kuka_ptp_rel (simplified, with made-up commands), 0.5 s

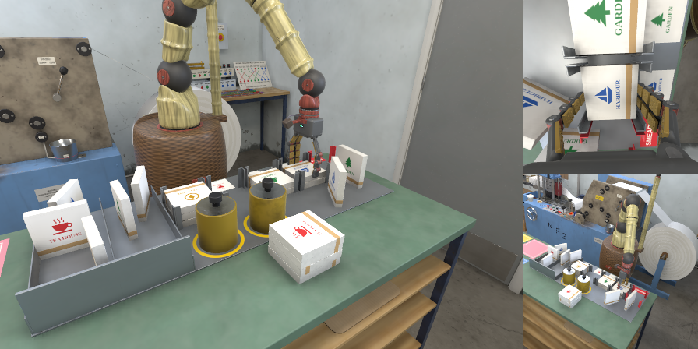R joints -32 14 38 92 -1 36 -58, 488 279 49, 0 -1 -100, -100 0 0, 103. Torso joints 249. Base. Camera 1180 -327 456, -76 48 -43, 53 85 1

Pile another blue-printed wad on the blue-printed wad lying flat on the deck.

GRIP(132.0)
